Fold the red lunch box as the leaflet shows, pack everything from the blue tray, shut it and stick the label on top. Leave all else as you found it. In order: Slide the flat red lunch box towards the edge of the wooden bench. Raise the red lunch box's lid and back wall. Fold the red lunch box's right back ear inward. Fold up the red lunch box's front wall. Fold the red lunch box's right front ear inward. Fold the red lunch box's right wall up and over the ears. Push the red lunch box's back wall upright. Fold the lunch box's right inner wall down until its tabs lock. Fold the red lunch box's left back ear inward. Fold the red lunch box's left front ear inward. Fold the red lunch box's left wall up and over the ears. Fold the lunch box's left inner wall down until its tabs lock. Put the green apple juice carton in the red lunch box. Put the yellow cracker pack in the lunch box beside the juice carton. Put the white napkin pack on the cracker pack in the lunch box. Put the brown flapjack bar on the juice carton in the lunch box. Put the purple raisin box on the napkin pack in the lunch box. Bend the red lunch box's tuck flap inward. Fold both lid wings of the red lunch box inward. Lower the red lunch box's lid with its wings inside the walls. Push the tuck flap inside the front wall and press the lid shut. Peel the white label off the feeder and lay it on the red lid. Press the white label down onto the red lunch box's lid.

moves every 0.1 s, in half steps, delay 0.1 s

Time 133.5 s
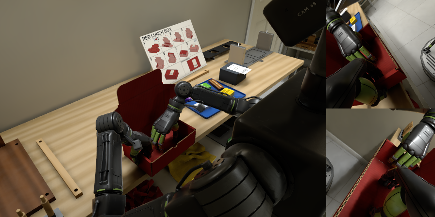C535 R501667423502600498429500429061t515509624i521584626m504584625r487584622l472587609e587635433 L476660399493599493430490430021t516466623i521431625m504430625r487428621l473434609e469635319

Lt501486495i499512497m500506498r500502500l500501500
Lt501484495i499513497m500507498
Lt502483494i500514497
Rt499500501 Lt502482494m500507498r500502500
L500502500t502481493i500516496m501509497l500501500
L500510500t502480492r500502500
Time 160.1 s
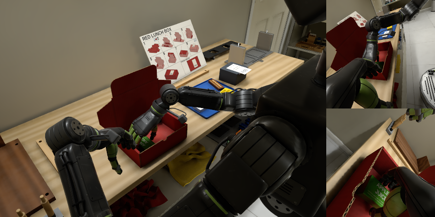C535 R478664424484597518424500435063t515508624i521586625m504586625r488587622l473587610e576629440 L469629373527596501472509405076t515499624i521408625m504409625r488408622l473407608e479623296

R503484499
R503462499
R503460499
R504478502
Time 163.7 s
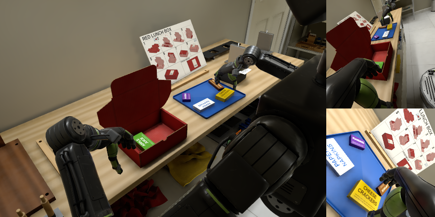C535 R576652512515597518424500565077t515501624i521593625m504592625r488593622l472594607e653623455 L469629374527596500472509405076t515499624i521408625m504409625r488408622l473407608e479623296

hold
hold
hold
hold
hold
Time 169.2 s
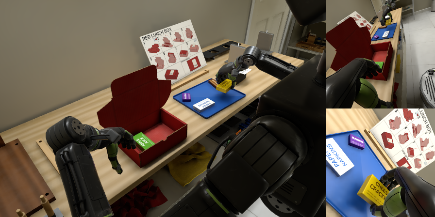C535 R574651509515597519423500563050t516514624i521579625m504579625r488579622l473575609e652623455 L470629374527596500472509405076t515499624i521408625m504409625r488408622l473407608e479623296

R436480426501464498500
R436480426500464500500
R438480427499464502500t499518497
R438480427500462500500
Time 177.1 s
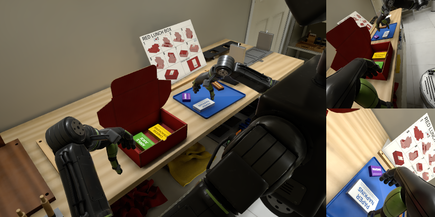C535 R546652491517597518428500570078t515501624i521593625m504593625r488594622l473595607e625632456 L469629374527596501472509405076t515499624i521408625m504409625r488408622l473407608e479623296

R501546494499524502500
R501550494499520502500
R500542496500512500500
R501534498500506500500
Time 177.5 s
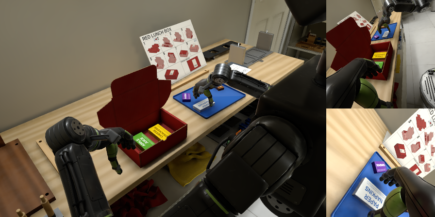C535 R546661490519597515438500578078t515501624i521593625m504593625r488594622l473595607e624636452 L469629374527596500472509405076t515499624i521408625m504409625r488408622l473407608e479623296

R503526499
R502512501
R503504499
hold
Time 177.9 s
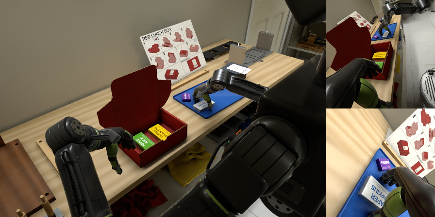C535 R545666490519597515439500579078t515501624i521593625m504593625r488594622l473595607e624638450 L469629374527596501472509405076t515499624i521408625m504409625r488408622l473407608e479623296

hold
Rt500507500i500494500m500494500r500495500l500498501
Rt500513500i500488500m500488500r500489500l500492502
Rt500513500i500488500m500488500r500489500l500491502
Rt500511500i500488500m500488500r500489500l500488501
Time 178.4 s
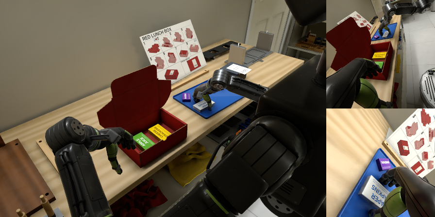C535 R546666489519597515439500579066t515507624i521587625m504588625r488589622l473592608e625638450 L469629374527596501472509405076t515499624i521408625m504409625r488408622l473407608e479623296

Rt500510500i500488500m500488500r500488500l500487500
Rt500505500i500497500m500493500r500492500l500492500
Rm500502499r500496500
Rt501513498i500497499m500502499
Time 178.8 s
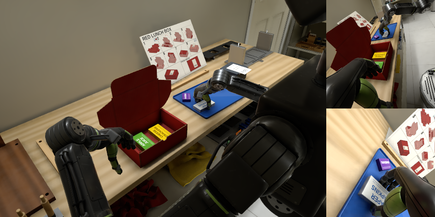C535 R546666490519597515439500579049t515513625i521577626m504576626r488576622l473577609e624638450 L469629374527596501472509405076t515499624i521408625m504409625r488408622l473407608e479623296

Rt501518497i500494499m500499499
Ri500493499
Rt500517497i500488498m500493499r500497499l500497500
hold
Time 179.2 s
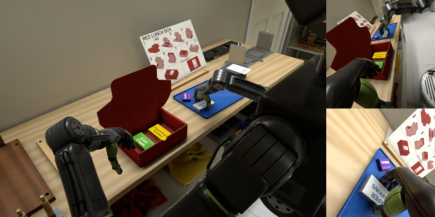C535 R546666490519597515439500579046t516516624i521578625m504578625r487577622l473574609e624638450 L469629374527596501472509405076t515499624i521408625m504409625r488408622l473407608e479623296

Rt499517497
Ri500489499
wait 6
R500496500
R502488501
R503472499
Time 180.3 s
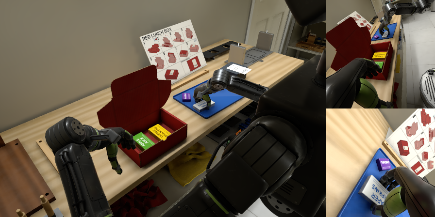C535 R545666490519597515439500579046t515516624i521577626m504578625r487577622l473574609e624638450 L469629374527596501472509405076t515499624i521408625m504409625r488408622l473407608e479623296

R503440499
R503418499
R503442499
R501478498
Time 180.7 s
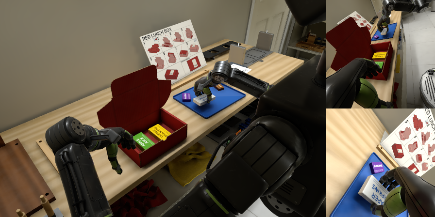C535 R545653490519597515439499579046t515516624i521577626m504578625r487576622l473574609e621634454 L469629374527596501472509405076t515499624i521408625m504409625r488408622l473407608e479623296

hold
hold
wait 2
R503500499
hold
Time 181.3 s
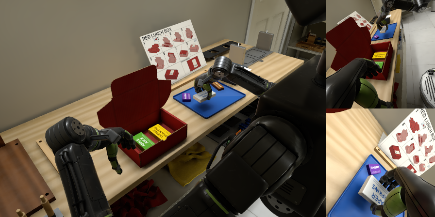C535 R545652489519597515439500579046t515516624i521577626m504578625r487576622l473574609e621634454 L469629374527596501472509405076t515499624i521408625m504409625r488408622l473407608e479623296

hold
hold
R491490479500484500500
R479480456500468500500
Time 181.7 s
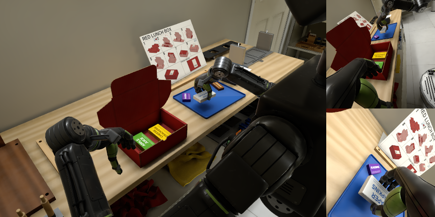C535 R545652489519597515438500579046t515516624i521577626m504578625r487576622l473574609e621634454 L469629374527596501472509405076t515499624i521408625m504409625r488408622l473407608e479623296

R474474447501462498500t498517497r501498500
R474476447500462500500
R473478449500462500500
R473476449500462500500
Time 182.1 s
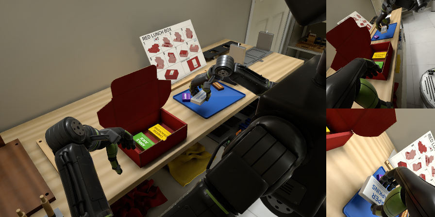C535 R539647478514597520419500558046t514516624i521577626m504578625r488577622l473574609e620634455 L469629373527596501472509405076t515499624i521408625m504409625r488408622l473407608e479623296

R473476449500462500500
R473478449500462500500
R470480451499462502500t501517497
R469482453499462502500
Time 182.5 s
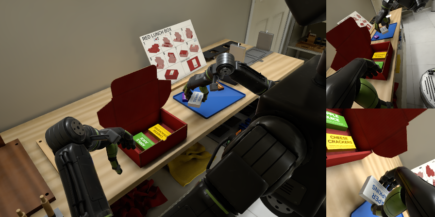C535 R531642466507597524404500529047t514516624i521577626m504578625r488577622l473574609e616632456 L469629373527596501472509405076t515499624i521408625m504409625r488408622l473407608e479623296

R468486455500462500500
R464488457500462500500
R461492458500462500500
R460494460500462500500
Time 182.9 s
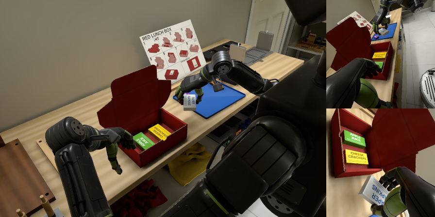C535 R524640458501597525400500504047t514516624i521577626m504578625r488577622l473574609e612631456 L469629373527596501472509405076t515499624i521408625m504409625r488408622l473407608e479623296

R458496461499462502500
R456496464499464502500
R456500464500462500500t502518497
R455500466500462500500
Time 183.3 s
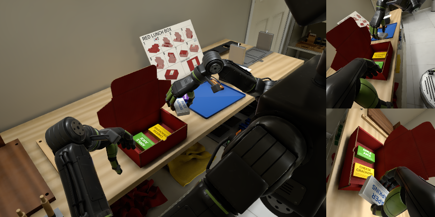C535 R513640449494597524403500475047t514516624i521577626m504578625r488577622l473574609e605629456 L469629373527596501472509405076t515499624i521408625m504409625r488408622l473407608e479623296

R453500465499462502500
R452500467499464502500
R452506467500462500500
R456514469500464500500
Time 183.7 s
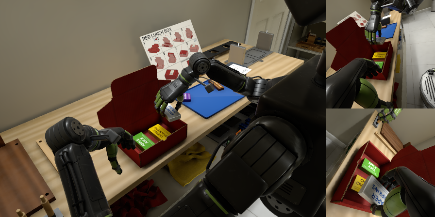C535 R501641440487597521416501445047t515516624i521577626m504577625r488577622l473574609e592626455 L469629373527596501472509405076t515499624i521408625m504409625r488408622l473407608e479623296

R466532479499474502500
R482552492499486502500
R494562499
R498562504
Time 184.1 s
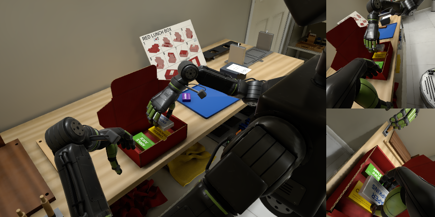C535 R495652437485597518424500435047t515516624i521577626m504577625r488577622l473574609e590628452 L469629373527596501472509405076t515499624i521408625m504409625r488408622l473407608e479623296

R500546504
R502530501
R501518498
R503516499
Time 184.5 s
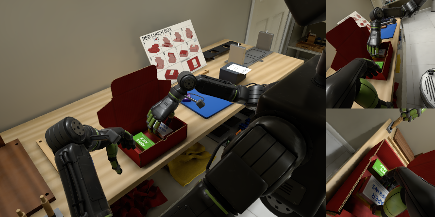C535 R495659438484597518424500435047t515516624i521577626m504577625r488577622l473574609e591630450 L469629373527596501472509405076t515499624i521408625m504409625r488408622l473407608e479623296

hold
R504502502
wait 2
Rt500513498i499492499m501496499r500498500
Rt500505500i500497500m500499500r500499500
Rt500499500i500501500m500501500r500501500l500501500
Rt500497500i500503500m500503500r500504500l500504500
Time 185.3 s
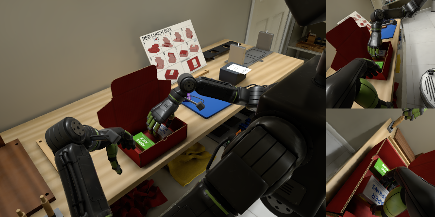C535 R495661438484597518424499435049t515514625i521578626m504578625r488577622l473574609e592631449 L469629373527596501472509405076t515499624i521408625m504409625r488408622l473407608e479623296

Rt500495500i500505500m500505500r500506500l500506500
Rt500492500i500509500m500509500r500510500l500513500
Rt500494500i500507500m500506500r500507500
Rt500497500i500503500
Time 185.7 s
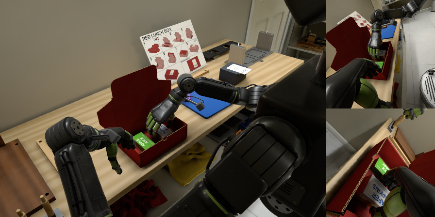C535 R495661438484597518424500435064t515507624i521586626m504586625r488587622l473587609e592631449 L469629374527596501472509405076t515499624i521408625m504409625r488408622l473407608e479623296

Rl500502500
hold
R503494499
R503474499
R503458499
